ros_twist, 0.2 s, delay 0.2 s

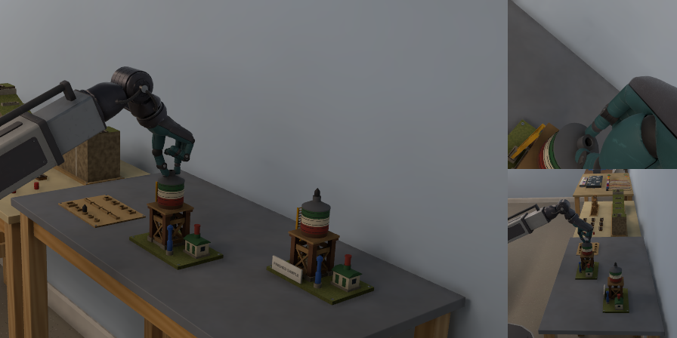R 678 -48 180, -1 1 -100, 99 -11 -1, 0, tips 15 35 122, 16 65 123, 7 33 70, -7 29 64, -17 31 56. Base. Camera -386 -1318 678, 69 66 -28, 70 -71 5

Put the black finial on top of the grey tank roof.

twist: {linear: {x: 0.000, y: 0.000, z: 0.000}, angular: {x: 0.00, y: 0.00, z: 0.00}}
gripper: {position: 0.016}
thumb: {thumb_x: 0.000, thumb_y: -0.019, thumb_z: 0.000}
index: {index_x: 0.000, index_y: 0.000, index_z: 0.000}
middle: {middle_x: -0.005, middle_y: 0.010, middle_z: 0.039}
ring: {ring_x: -0.005, ring_y: 0.005, ring_z: 0.034}
little: {little_x: -0.005, little_y: 0.004, little_z: 0.023}
cmd_vel: {linear: {x: 0.000, y: 0.000}, angular: {z: 0.00}}
